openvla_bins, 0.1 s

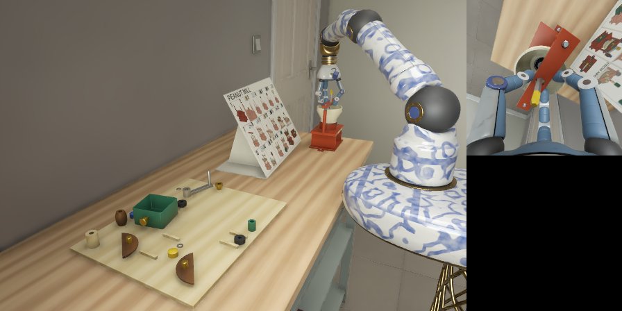R 383 -217 1387, 6 94 32, -87 -11 47, 33, tips 0 -27 147, 20 12 146, -20 12 146. Base. Camera 475, -2 -94 -35

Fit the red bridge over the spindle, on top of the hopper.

127 130 129 128 128 128 31 128 128 128 128 128 128 128 128 128 128 128 128
